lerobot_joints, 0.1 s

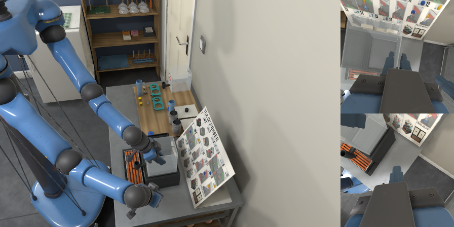R joints 23 45 60 35 -101 -80, 684 -333 199, 24 52 -82, 91 -42 0, 0. L joints -42 59 37 -28 -81 62, 677 -176 227, 49 18 -85, 34 -94 0, 20. Torso joints 710. Base. Camera 785 -861 1194, -8 71 -70, 99 14 3
{"right_j1.pos": 22.9, "right_j2.pos": 44.6, "right_j3.pos": 59.5, "right_j4.pos": 35.5, "right_j5.pos": -100.5, "right_j6.pos": -80.3, "right_grip.pos": 0, "left_j1.pos": -41.6, "left_j2.pos": 59.4, "left_j3.pos": 36.7, "left_j4.pos": -27.8, "left_j5.pos": -81.0, "left_j6.pos": 62.3, "left_grip.pos": 21, "t1.pos": 709.9, "forward.pos": 0.0, "left.pos": 0.0, "turn_left.pos": 0.0}

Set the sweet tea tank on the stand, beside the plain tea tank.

{"right_j1.pos": 22.9, "right_j2.pos": 44.6, "right_j3.pos": 59.6, "right_j4.pos": 35.4, "right_j5.pos": -100.5, "right_j6.pos": -80.2, "right_grip.pos": 0, "left_j1.pos": -40.8, "left_j2.pos": 61.0, "left_j3.pos": 41.4, "left_j4.pos": -27.3, "left_j5.pos": -86.3, "left_j6.pos": 58.8, "left_grip.pos": 21, "t1.pos": 709.9, "forward.pos": 0.0, "left.pos": -0.1, "turn_left.pos": 0.0}
